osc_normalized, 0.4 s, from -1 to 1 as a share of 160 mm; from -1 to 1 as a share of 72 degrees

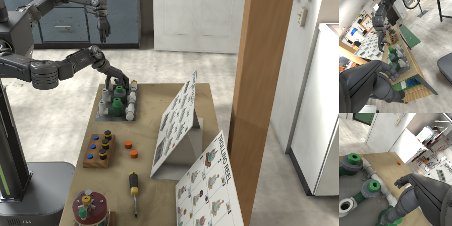R 547 -92 127, 0 -1 -100, 97 23 0, 76, tips 12 -5 104, 20 83 106, 5 83 105, -8 34 56, -18 33 50. L 443 282 203, 1 0 -100, -26 97 0, 31, tips 13 -17 105, 20 -61 105, 6 -61 105, -9 -34 55, -18 -32 50. Base. Camera 745 -1588 995, 3 82 -56, 100 -3 1

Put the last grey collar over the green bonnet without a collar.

[-0.062, -0.596, -0.026, 0.000, 0.001, -0.062, -0.89, 0.000, 0.000, 0.000, 0.000, 0.000, 0.000, 0.000, 0.000, 0.000, 0.000, 0.000, 0.000, 0.000, 0.000, 0.000, 0.000, -0.003, 0.001, 0.000, 0.000, 0.000, 0.22, 0.000, 0.000, 0.000, 0.000, 0.000, 0.000, 0.000, 0.000, 0.000, 0.000, 0.000, 0.000, 0.000, 0.000, 0.000, 0.000, 0.000, 0.000]
